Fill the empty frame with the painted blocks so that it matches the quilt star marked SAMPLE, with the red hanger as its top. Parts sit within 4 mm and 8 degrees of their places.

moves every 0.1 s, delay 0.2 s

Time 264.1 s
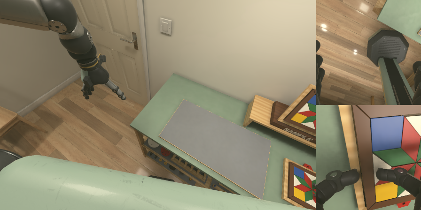C554 R690674246483598511417480552024t500478630i523587640m500519630r477588640e641557221 L441603339499600499599501483126t500576645i523426647m500426647r477426647e387498298

R480468499497501496500i500508494r500508494
R474464498497500495500r500505496
R471463498497500495500i500502498
R469464498497500496500t500499500i500502498r500501499
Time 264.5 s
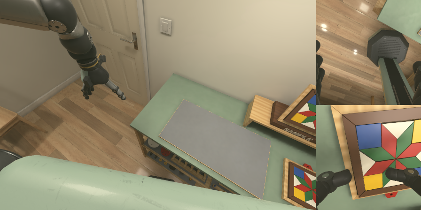C554 R684662246488599507416486553044t500468629i523601631m500530631r477601631e639551209 L441603339499600499599501483126t500576645i523426647m500426647r477426647e387498298

R469467499497500496500
R473472499497500496500i500503497
R477477499497500496500r500502498
R484484499498500497500
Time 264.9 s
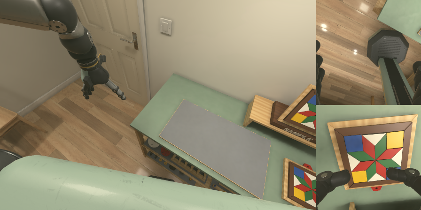C554 R672648246496600503416495554046t500467629i523600631m500531631r477601631e634545193 L441603340499600499599501483126t500576645i523426647m500426647r477426647e387498298

R490490499e497493496
R495495499e500495502
R497498500e501496503
R499499500500500500500e501499502
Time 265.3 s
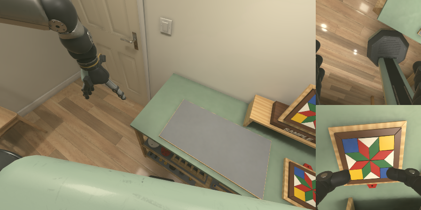C554 R666641245500600500416499554046t500467629i523600631m500531631r477601631e631541188 L441602340499600499599501483126t500576645i523426647m500426647r477426647e388498298

hold
hold
hold
hold
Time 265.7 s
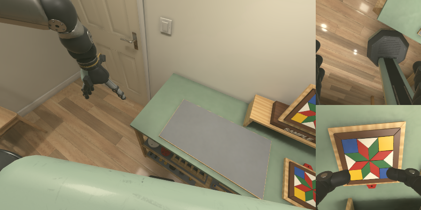C554 R666641245499600500416499554046t500467629i523600631m500531631r477601631e631540188 L441602340499600499599501483126t500576645i523426647m500426647r477426647e387498298

hold
hold
hold
hold
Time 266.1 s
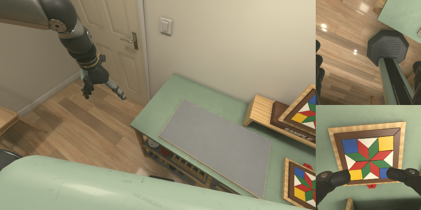C554 R666641245499600500416499554046t500467629i523600631m500531631r477601631e631540188 L441602340499600499599501483126t500576645i523426647m500426647r477426647e387498298

hold
hold
hold
hold
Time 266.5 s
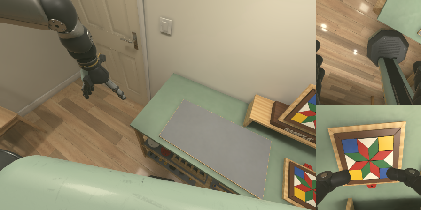C554 R666641245499600500416499554046t500467629i523600631m500531631r477601631e631540188 L441602340499600499599501483126t500576645i523426647m500426647r477426647e387498298

done
